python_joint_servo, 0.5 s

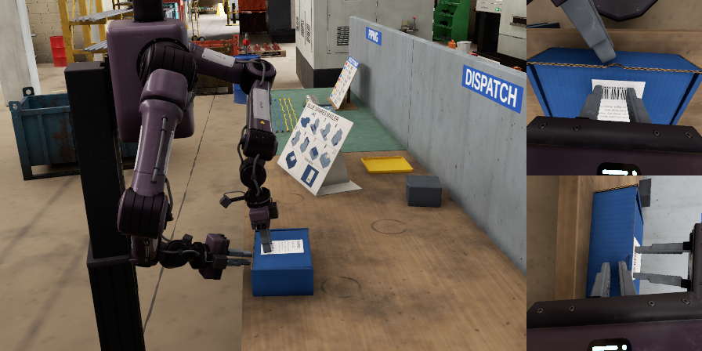R joints -19 33 -79 88 69 8 -60, 241 -99 56, 92 22 -31, 30 7 95, 12. L joints 73 -9 -119 90 -62 -25 -8, 301 -98 88, 14 -4 -99, 29 96 0, 36. Torso joints 907. Base. Camera 0 -1389 759, 21 92 -34, 97 -24 -4
right.servo_j([-0.336, 0.573, -1.380, 1.535, 1.204, 0.140, -1.051])
right.gripper.move(0.012)
left.servo_j([1.280, -0.160, -2.079, 1.567, -1.087, -0.436, -0.141])
left.gripper.move(0.036)
torso.move(0.907)
base.move(0.000, 0.000, 0.000)

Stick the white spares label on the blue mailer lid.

right.servo_j([-0.387, 0.601, -1.371, 1.612, 1.216, 0.160, -1.102])
right.gripper.move(0.036)
left.servo_j([1.330, -0.114, -2.031, 1.648, -1.137, -0.407, -0.104])
